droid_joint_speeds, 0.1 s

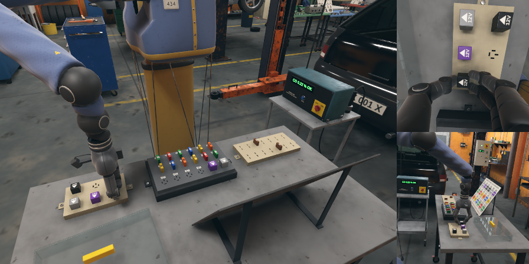R joints 94 58 -120 103 -64 -4 -45, 690 -451 46, 0 0 -100, -100 3 0, 20, tips 0 -21 176, 15 21 178, -15 21 178. Torso joints 836. Base. Camera 1257 -403 620, -75 33 -57, 40 92 0

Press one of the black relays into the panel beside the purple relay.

[0.16, 0.07, 0.08, 0.12, -0.20, 0.07, 0.06, 0.97, 0.000, 0.000, 0.000, 0.000, 0.000, 0.000, 0.000, -0.013, -0.001, 0.001, 0.000, 0.000, 0.00]
